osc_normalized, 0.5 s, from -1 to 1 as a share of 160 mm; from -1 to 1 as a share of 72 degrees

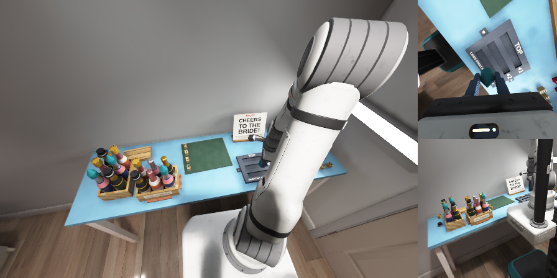R 368 -182 131, 0 -1 -100, 91 -42 1, 33. Base. Head -8 49. Camera 1 139 765, 65 -9 -75, -14 -99 0

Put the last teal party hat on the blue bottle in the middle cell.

[0.061, 0.818, 0.253, 0.000, 0.000, 0.000, 0.41, 0.000, 0.000, 0.000, 0.000, 0.000]
